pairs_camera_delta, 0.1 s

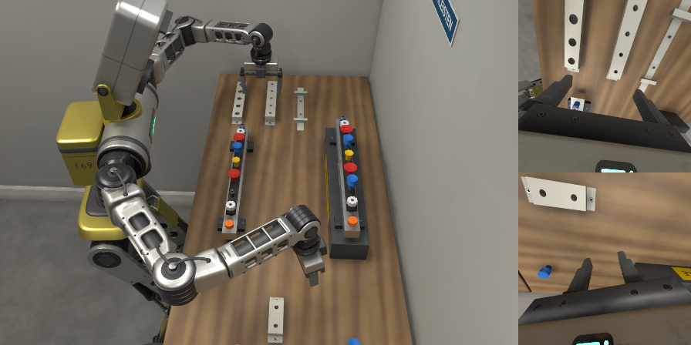R 125 247 1194, 15 66 73, -29 -68 68, 47. L 9 -285 1665, 1 71 71, 100 3 -6, 110. Base. Camera 1113, -2 -70 -71

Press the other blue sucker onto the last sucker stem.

R: position x=+29 y=+37 z=-28 rotation rx=+0.5 ry=+2.9 rz=-0.7 | L: position x=+0 y=+0 z=+0 | base forward=+0 left=+0 turn_left=+0.0
